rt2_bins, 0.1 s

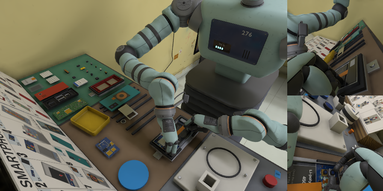R 488 17 19, -2 -2 -100, 65 76 -3, 5, tips 14 27 90, 15 54 93, 5 36 62. L 385 25 24, 14 -44 -89, -37 81 -45, 0, tips 18 -37 67, 14 -41 105, 5 -37 62. Base. Camera 804 197 537, -56 -52 -64, -69 73 1

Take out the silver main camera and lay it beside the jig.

0 129 129 128 128 128 128 255 128 128 128 128 128 128 128 128 128 128 128 128 128 128 128 255 128 128 128 128 127 128 128 128 128 128 128 128
